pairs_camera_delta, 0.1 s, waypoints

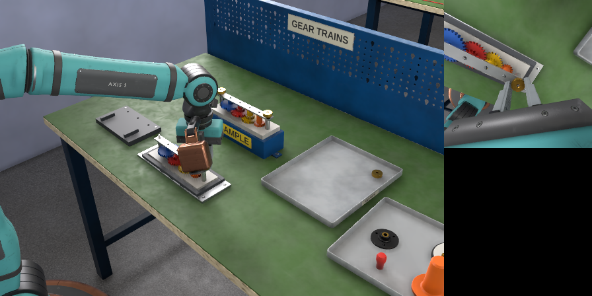R -50 38 1289, 4 83 56, 99 4 -14, 26. Camera 834, -5 -83 -56

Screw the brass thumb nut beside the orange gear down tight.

position x=+0 y=+0 z=+0 rotation rx=+0.4 ry=+0.4 rz=+0.1 grip=-26
